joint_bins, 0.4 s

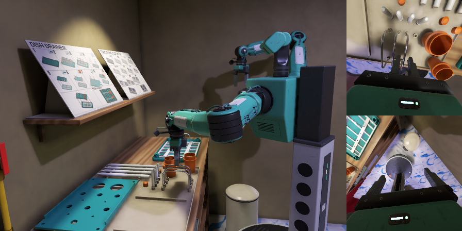R joints 162 37 -131 120 -39 79 -123, 399 -179 425, 0 0 -100, 0 -100 0, 110. L joints 93 114 -103 134 82 -84 58, 278 515 116, 0 1 -100, 61 -79 0, 21. Torso joints 600. Base. Camera -530 1232 546, 74 -64 -19, -66 -75 -4

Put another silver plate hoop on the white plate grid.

128 128 128 128 128 128 128 255 124 126 120 127 121 138 130 50 128 128 128 128
